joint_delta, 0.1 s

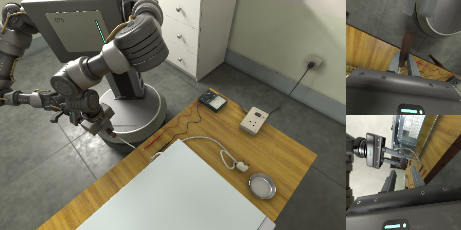R joints 41 38 -101 127 34 -16 -86, 397 9 172, 51 86 -2, 38 -24 -89, 40. L joints 107 12 -113 111 -67 12 -113, 449 96 179, -6 2 -100, -86 51 6, 21. Torso joints 431. Camera 821 406 801, -58 -6 -81, -3 100 -6

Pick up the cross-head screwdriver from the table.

R511464503475502479505497 L500500500500500500500479
